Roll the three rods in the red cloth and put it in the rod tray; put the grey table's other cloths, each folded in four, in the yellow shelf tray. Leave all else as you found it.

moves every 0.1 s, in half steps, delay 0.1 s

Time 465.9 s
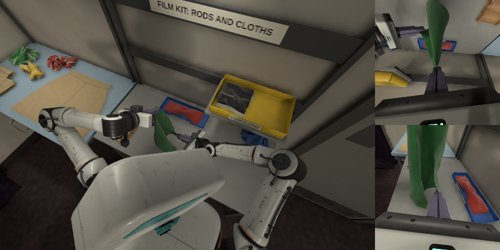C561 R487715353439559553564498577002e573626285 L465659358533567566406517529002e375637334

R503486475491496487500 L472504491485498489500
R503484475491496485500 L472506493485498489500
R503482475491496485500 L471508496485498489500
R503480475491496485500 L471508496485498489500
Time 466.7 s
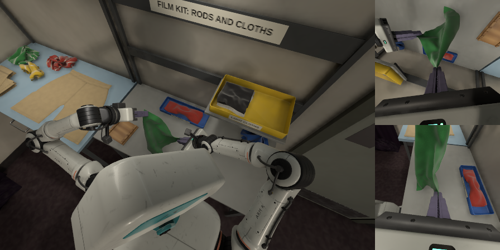C561 R489707343450577539558496581002e563606277 L452662356543574551410539520002e360650319

R506470491489494484500e513498491 L477508507483498487500
R507470495491494485500e513502495 L480508510483496487500
R510468498491496485500e505500497 L482508514483496487500
R510468500489496486500e496498501 L483506516483498487500
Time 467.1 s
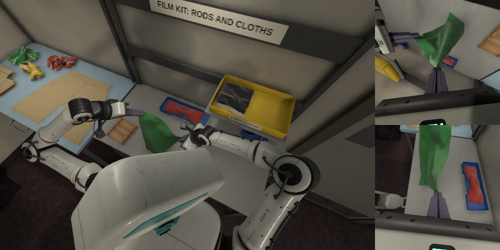C561 R491700341458585532555496584002e565605274 L448663357550576542414550512002e355655312

R507466505489494486500e491498504 L485506519484498489500
R507468505491494485500e491504508 L488508521485498489500
R507470507491496485500e492510512 L492506520485498489500
R508468511491496485500 L492504520485496489500
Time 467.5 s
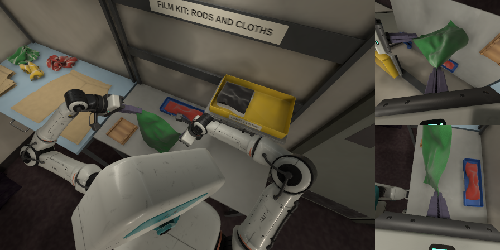C561 R493693342467591524551496586002e564605275 L445665362556575534419559505002e354657308

R508468511491496487500 L494506522488496490500
R506470511492496489500 L494506522488498490500
R507472513492496489500 L494504522488498490500
R505474515494498489500 L496504521490498492500
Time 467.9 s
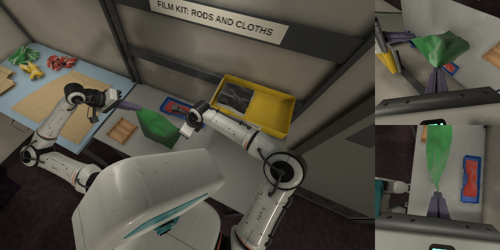C561 R494686344475595516548498587002e560606277 L443666366562574527424565497002e354658308

R505476513494498491500 L498506519491498494500
R502476512494498491500 L497504517491498494500
R502480512496498493500 L499502516493498493500
R502482512496496493500 L499502515493498493500
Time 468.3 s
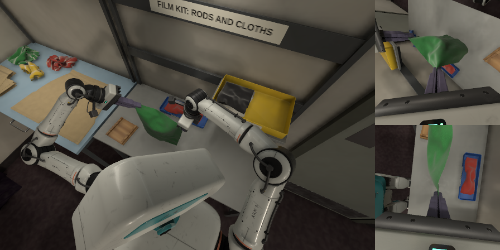C561 R495680347482598511547499588002e554606280 L443667370565572523427568491002e354657309

R502484510497498495500e485510515 L498502513493500495500
R502486508497498495500e489512515 L498504513495500495500
R502488508497498495500 L498502511495498495500
R502488508497498496500 L498502509495498497500
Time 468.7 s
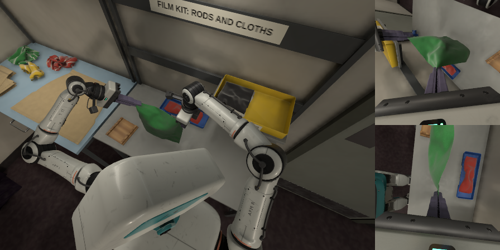C561 R496677349486599508545499589002e551608283 L442668373568571519430571487002e354657310

R501488506497500496500 L500502508495500497500
R501490506497500496500 L501502506
R499492506497498496500 L499500506498498498500
R499494504 L499500506497498496500
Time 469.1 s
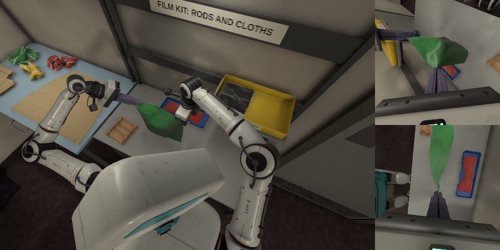C561 R496674351488599506545500589002e547609285 L442668375569570518432572485002e355657311

R498496502500500498500 L499502504498500498500
hold
hold
hold
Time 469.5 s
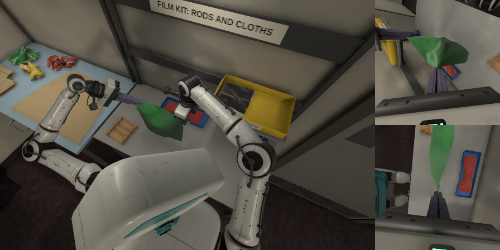C561 R496674351490599506545500590002e545609286 L442668376570569517432572484002e355656311

hold
hold
L502504502
R502502500 L502508502
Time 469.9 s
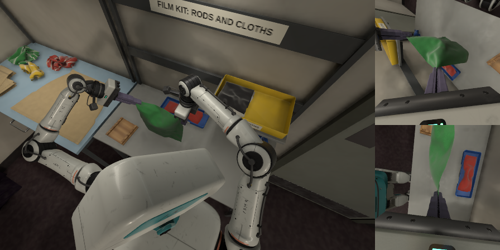C561 R496674351490599506545500590002e545609286 L442668376570569517432572484002e355656311

R502504500e511510506 L502512502
R500506500e512514510 L502512502500502500500
R500508500498500500500 L503516504
R500510498 L503520504
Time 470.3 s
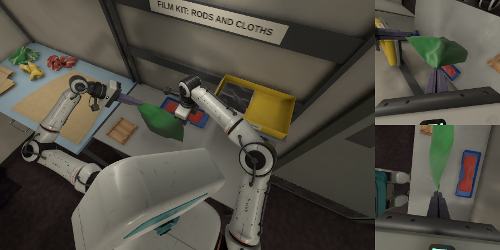C561 R496675351489599506545500590002e547611287 L443671376570569516432572485002e355656311

R499510496 L502524502500502498500
R499512494500500502500 L502528502
R496514493498500502500 L502532502500502500500
R496518491 L502536498
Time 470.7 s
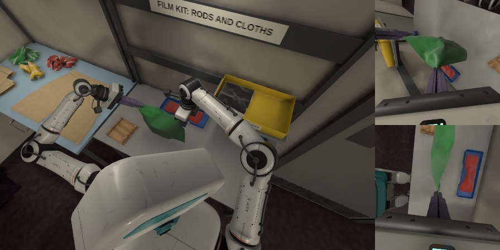C561 R496677350489599505545501589002e548612287 L443676377571569515433572485002e354657310

R493520483496500503500 L496538493500502500500
R489524476495500503500 L493540483500504500500
R483526467493500504500e508500498 L491542473e490516471
R480530461493500504500e507500496 L486542468
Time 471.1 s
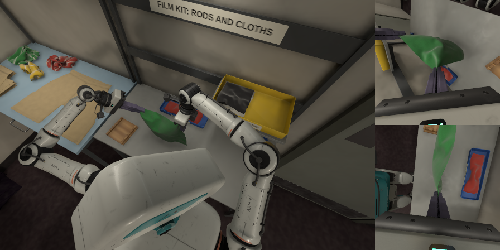C561 R493682346487599502545504589002e550613287 L442685374571569514432572487002e353658306

R480534459493500504500e510504500 L483540465
R480540459491498504500e511510504 L480542463498502500500
R480542461491500506500e509510504 L480542463
R482542463493500505500 L482542463
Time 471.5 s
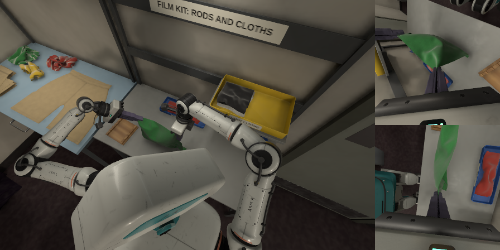C561 R489690337484599496544511589002e552614287 L439694366571569513432572487002e350662297

R482542463493500504500 L483542465
R483542465493500504500 L483542467
R484540469495500503500 L484540471
R486536472496500503500 L486538472
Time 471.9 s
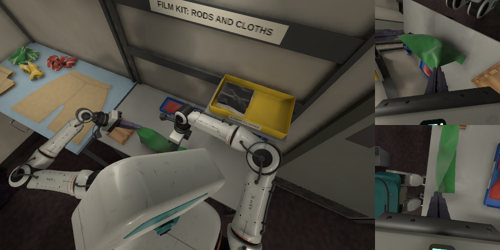C561 R485700329481598491544517588002e554616288 L435703359571569513432572487002e349664287

R489534476496500501500e497508505 L489534476
R489532478496500501500e495506505 L489532478
R490528482496500503500e499508506 L490528482
R493524485 L491524485
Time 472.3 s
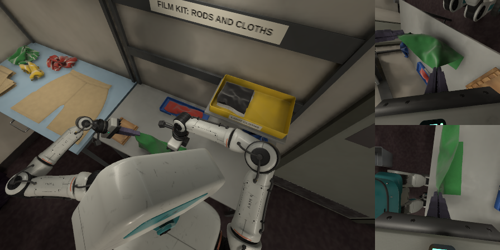C561 R482707324480597488544520588002e554618290 L432711353571569513432572487002e348665280

R493520487498500502500 L493520487
R494516489498500500500 L496518489
R496514491498500500500 L496514491
R496512493 L496512493
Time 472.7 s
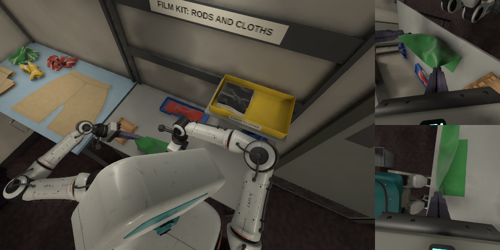C561 R481711321479597487544521587002e554620291 L431715351571569513432572487002e348665276

R497508495498500500500 L497510495
R497506495 L497508496
hold
R500502500
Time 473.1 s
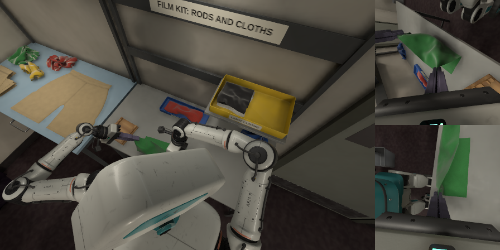C561 R480713320479597486544522587002e553621291 L431717350571569513432572487002e348665274

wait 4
R500502500500498500500 L500504498
R502504498498498500500 L499506496500498500500
R502504498498498500500 L499508496
R504504499498498498500 L499510496500498500500
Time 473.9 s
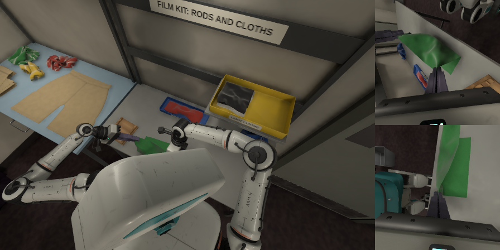C561 R481714320479597485543523587002e554622292 L430718349571569513432572487002e348665274

R504506499498496498500 L499512496
R502508498498496498500 L499514496500496500500
R502508498498496498500 L500516498e500506490
R504510499498494498500 L500516500502496500500e503510493
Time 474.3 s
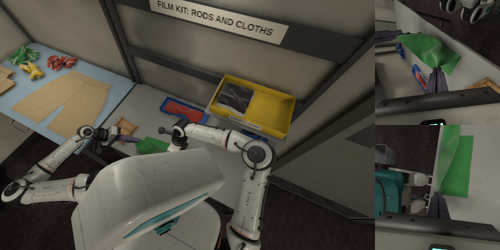C561 R481715319480597483541524588002e553623292 L430720348571569514432572486002e349665272

R505510507498494498500 L501516506502496500500
R509510516498496498500 L504518509500496502500
R513512526498494500500 L507518517498496502500
R514514532498494502500e496520509 L509518523500494500500
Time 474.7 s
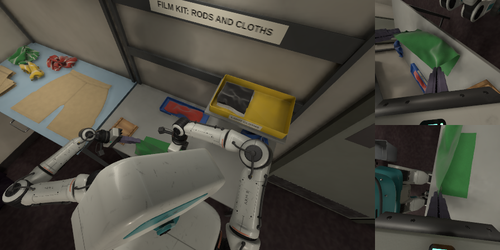C561 R482717321482597481538525589002e552626294 L431724349570569517432572484002e349666272

R514516532498496500500 L509518525
R512520528500496500500 L509518523500496500500
R512526528502494500500 L506520521
R513528526 L506520521500498500500
